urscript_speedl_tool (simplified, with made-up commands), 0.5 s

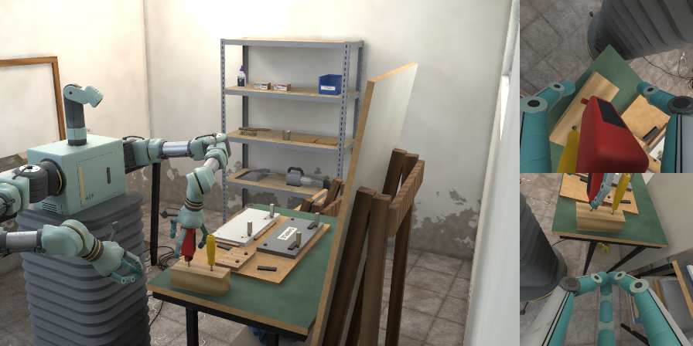R -344 678 1245, 53 67 52, 64 9 -76, 0, tips 0 -5 145, 5 6 148, -8 4 148. L -246 709 1496, -25 96 15, -71 -29 64, 100, tips 0 58 147, 51 -29 147, -50 -29 147. Base. Camera 859, 0 29 96, 100 -1 0

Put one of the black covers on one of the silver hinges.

right: speedl(in_tool([0.000, 0.000, 0.000, 0.00, 0.00, 0.00]), a=5)
right: rq_move(255)
right: set_thumb([0.000, 0.000, 0.000])
right: set_index([0.000, 0.000, 0.000])
right: set_middle([0.000, 0.000, 0.000])
left: speedl(in_tool([-0.006, -0.008, -0.008, 0.22, -0.03, -0.06]), a=5)
left: rq_move(76)
left: set_thumb([0.000, 0.000, 0.000])
left: set_index([0.000, 0.000, 0.000])
left: set_middle([0.000, 0.000, 0.000])
set_base([0.000, 0.000, 0.000])
